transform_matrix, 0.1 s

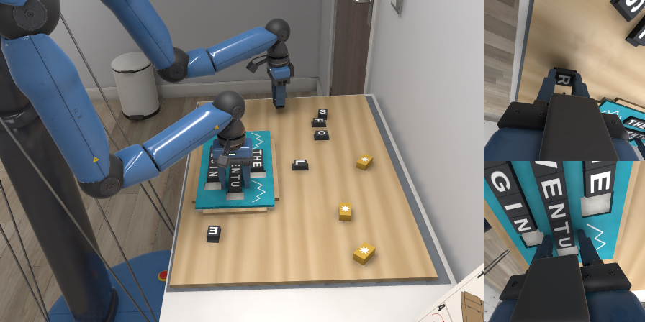R 376 -14 822, 0 -1 -100, 100 -1 0, 49. L 509 375 839, 1 0 -100, 22 -98 0, 33. Base. Camera 443 -947 1590, -4 80 -60, 100 1 -6
right matrix: 0.008 1.000 -0.004 0.376 1.000 -0.008 -0.007 -0.014 -0.007 -0.004 -1.000 0.822; gripper: 0.049
left matrix: 0.976 0.219 0.006 0.509 0.219 -0.976 -0.003 0.375 0.005 0.004 -1.000 0.839; gripper: 0.033
base: 0.000 0.000 0.000

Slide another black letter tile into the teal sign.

right matrix: 0.008 1.000 -0.003 0.375 1.000 -0.008 -0.005 -0.015 -0.005 -0.003 -1.000 0.823
left matrix: 0.945 0.328 0.011 0.498 0.328 -0.945 -0.010 0.339 0.007 0.013 -1.000 0.855; gripper: 0.024
